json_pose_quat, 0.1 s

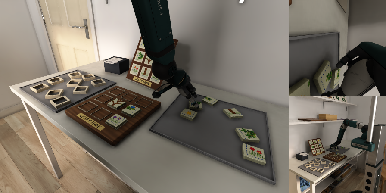R 706 -165 38, 33 -59 -73, 87 49 0, 41, tips 15 8 125, 15 85 126, 6 44 74. Camera 172 -353 351, 66 57 -50, 66 -75 2
{"arm": {"position": [0.706, -0.165, 0.038], "rotation": [0.314, 0.470, 0.804, -0.184], "gripper": 0.041, "thumb": [0.015, 0.008, 0.125], "index": [0.015, 0.085, 0.126], "middle": [0.006, 0.044, 0.074]}}

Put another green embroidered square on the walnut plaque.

{"arm": {"position": [0.707, -0.165, 0.034], "rotation": [0.314, 0.470, 0.804, -0.183], "gripper": 0.036, "thumb": [0.015, 0.011, 0.125], "index": [0.015, 0.081, 0.126], "middle": [0.006, 0.043, 0.074]}}
